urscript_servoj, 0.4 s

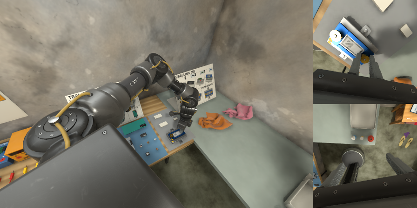R joints -24 144 26 110 -60 41 146, 460 -387 447, 0 0 -100, 0 -100 0, 110. L joints 88 26 -127 85 -52 1 -106, 543 263 43, 0 0 -100, 97 24 0, 22. Torso joints 819. Base. Head 46 44. Camera 107 59 717, 50 52 -70, 72 -70 0
servoj([-0.4145, 2.5212, 0.4565, 1.9192, -1.0527, 0.7164, 2.5450]) # right
rq_move(0) # right
servoj([1.5364, 0.4506, -2.2223, 1.4822, -0.9050, 0.0237, -1.8474]) # left
rq_move(205) # left
set_torso([0.819])
set_base([0.000, 0.000, 0.0000])
set_head([0.8013, 0.7692])

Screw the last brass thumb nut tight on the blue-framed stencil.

servoj([1.5410, 0.4444, -2.2381, 1.4848, -0.8918, 0.0262, -1.9215]) # left
rq_move(255) # left
set_base([0.000, 0.000, -0.0001])
